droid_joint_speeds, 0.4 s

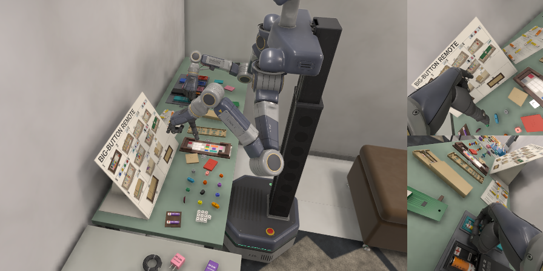R joints 50 36 -55 82 66 -96 -77, 463 -206 16, -1 0 -100, 1 100 0, 0, tips 17 39 105, 19 52 107, 7 44 66, -10 42 58, -22 41 53. L joints 93 51 -61 125 63 -94 5, 390 328 203, 1 0 -100, -99 10 -1, 72, tips 15 12 123, 15 -106 124, 6 -44 74, -10 -40 66, -22 -39 60. Torso joints 576. Base. Camera 164 1177 915, 13 -76 -63, -98 -19 3

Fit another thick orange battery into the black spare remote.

[-0.31, 0.19, 0.04, 0.06, 0.10, 0.10, 0.42, 0.95, 0.000, -0.013, 0.003, -0.003, 0.017, 0.002, -0.001, 0.000, 0.013, 0.000, -0.001, 0.007, 0.001, -0.002, 0.013, 0.00, 0.00, 0.00, 0.00, 0.00, 0.00, -0.01, 0.25, 0.000, 0.000, 0.000, 0.000, 0.000, 0.000, 0.000, 0.000, 0.000, 0.000, 0.000, 0.000, 0.000, 0.000, 0.000, -0.001, 0.000, 0.000, 0.000]
